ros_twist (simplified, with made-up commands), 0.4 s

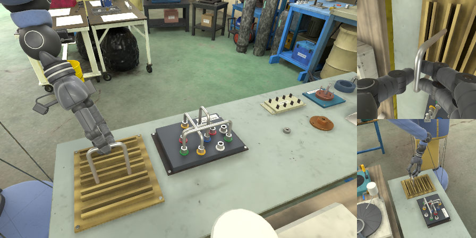R 651 -299 182, 34 -43 -84, -16 85 -50, 3, tips 0 -13 176, 15 12 178, -15 13 178. Camera 759 -699 562, 15 76 -63, 98 -20 -1

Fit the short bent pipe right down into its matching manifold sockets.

twist: {linear: {x: 0.140, y: 0.039, z: 0.112}, angular: {x: 0.02, y: -0.01, z: 0.38}}
gripper: {position: 0.000}
thumb: {thumb_x: 0.000, thumb_y: 0.000, thumb_z: 0.000}
index: {index_x: 0.000, index_y: 0.000, index_z: 0.000}
middle: {middle_x: 0.000, middle_y: 0.000, middle_z: 0.000}
